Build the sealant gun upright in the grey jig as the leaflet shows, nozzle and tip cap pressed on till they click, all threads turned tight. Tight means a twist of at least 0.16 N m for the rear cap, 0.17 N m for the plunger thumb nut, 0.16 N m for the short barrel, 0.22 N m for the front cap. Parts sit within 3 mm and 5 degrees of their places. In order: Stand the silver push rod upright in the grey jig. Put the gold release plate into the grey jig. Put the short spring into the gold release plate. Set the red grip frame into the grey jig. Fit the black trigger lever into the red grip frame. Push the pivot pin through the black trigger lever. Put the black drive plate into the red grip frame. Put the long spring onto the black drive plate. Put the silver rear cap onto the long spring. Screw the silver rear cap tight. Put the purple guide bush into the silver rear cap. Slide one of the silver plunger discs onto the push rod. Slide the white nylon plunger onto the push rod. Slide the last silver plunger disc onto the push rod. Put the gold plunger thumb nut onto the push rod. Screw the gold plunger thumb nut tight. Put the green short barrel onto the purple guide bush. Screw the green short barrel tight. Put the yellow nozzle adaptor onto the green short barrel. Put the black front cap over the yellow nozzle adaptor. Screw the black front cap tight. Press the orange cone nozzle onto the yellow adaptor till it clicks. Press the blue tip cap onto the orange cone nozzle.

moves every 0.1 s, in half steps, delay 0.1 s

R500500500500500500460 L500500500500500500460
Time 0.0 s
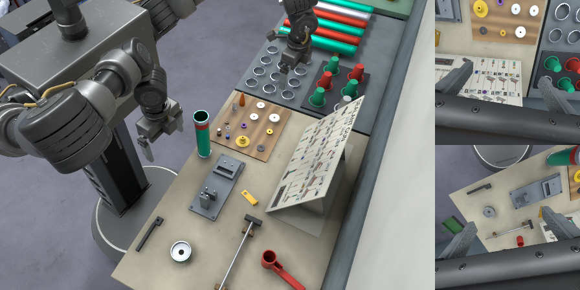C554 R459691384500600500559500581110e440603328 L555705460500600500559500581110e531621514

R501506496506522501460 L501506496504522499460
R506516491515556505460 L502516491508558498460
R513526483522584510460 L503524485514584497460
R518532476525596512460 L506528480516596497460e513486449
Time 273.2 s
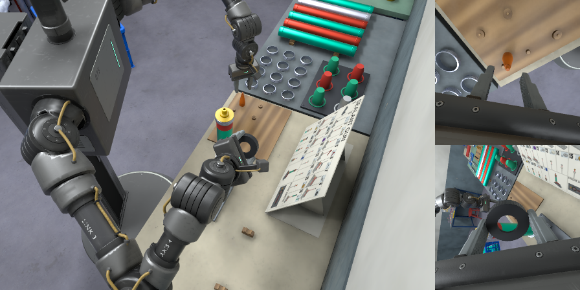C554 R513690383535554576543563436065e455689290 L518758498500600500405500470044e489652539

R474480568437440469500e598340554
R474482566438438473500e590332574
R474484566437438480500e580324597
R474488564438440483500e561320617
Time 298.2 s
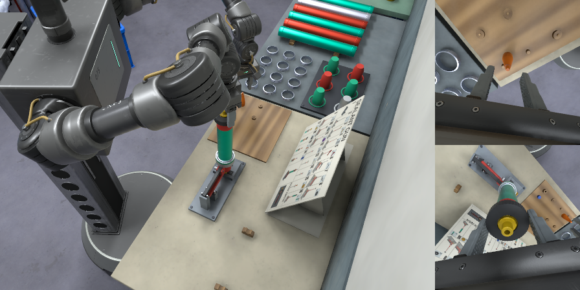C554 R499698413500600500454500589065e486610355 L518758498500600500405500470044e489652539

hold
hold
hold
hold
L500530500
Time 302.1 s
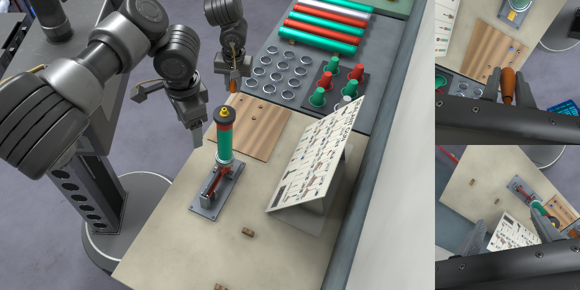C554 R480654366500600500455500590075e441582314 L506700442500600500403500524024e491611497

R498500498 L475420403500522500500e456430411
L475424401500522500500e456442411
L476438409498522500500
L481452424498518500500
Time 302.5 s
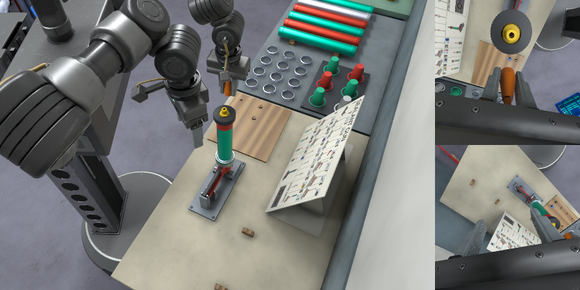C554 R479654366500600500455500590075e441582314 L501686425500600501407500536024e485601483

L490470449500514500500
L494482471500508500500
hold
L499496496
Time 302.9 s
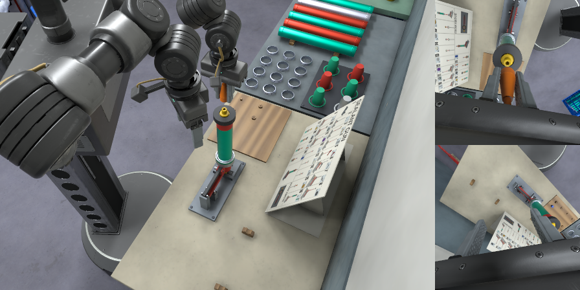C554 R480654366500600500455500590075e441582314 L499679413500600501411500546024e480596472

L500500500
hold
hold
R500500500
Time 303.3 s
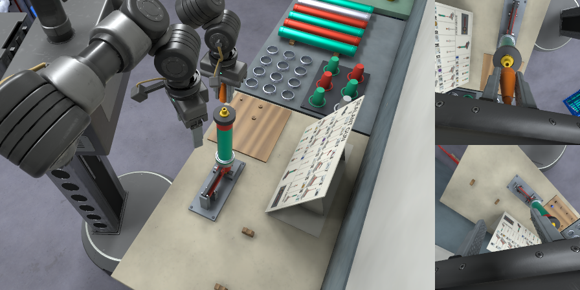C554 R480654366500600500455500590075e441582314 L499679413500600500411500546024e480596472

hold
L500500502
hold
hold
hold
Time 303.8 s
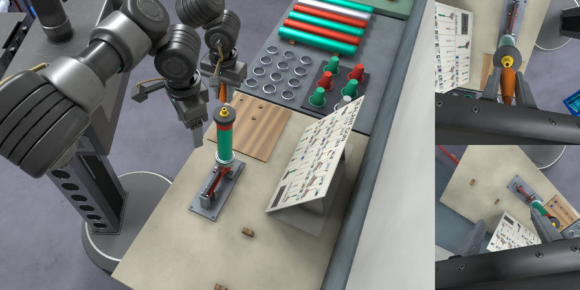C554 R480654366500600500455500590075e441582314 L499679413500600500411500546024e480596472

L500536500
L500566500
L500564500
L502538502
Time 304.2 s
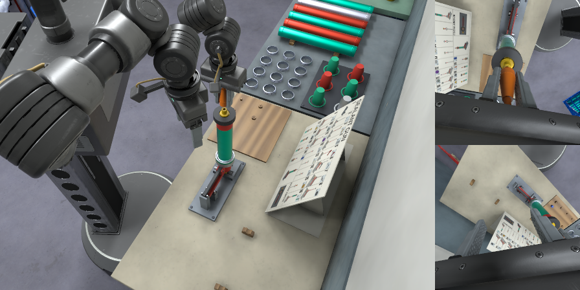C554 R479654366500600500455500590075e441582314 L499685413500600500411500546024e482600472

L498522502
L498518500
L498514500
hold
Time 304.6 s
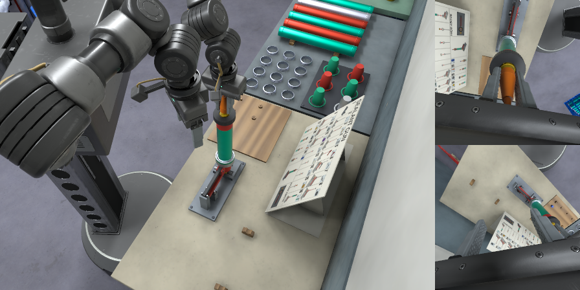C554 R479654366500600500455500590075e441582314 L499690413500600500411500546024e485603472

hold
hold
hold
L498506500500500502510
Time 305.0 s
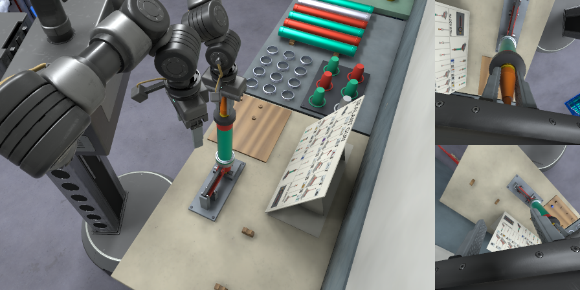C554 R480654366500600500455500590075e441582314 L499691413500600500411500546024e485604472

L500506500500500502506
hold
hold
hold
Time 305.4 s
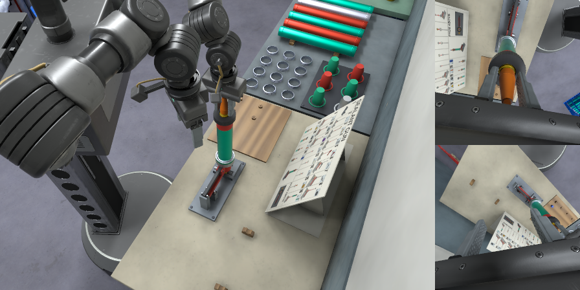C554 R480654366500600500455500590075e441582314 L499692413500600500411499546030e485604472

hold
L498486500
L500466500
L500444500
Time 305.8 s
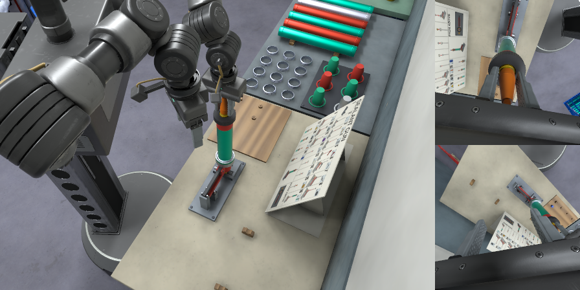C554 R480654366500600500455500590075e441582314 L499691413500600500411499546030e485604472

L500430500
L498430500
L498440500
L500460502
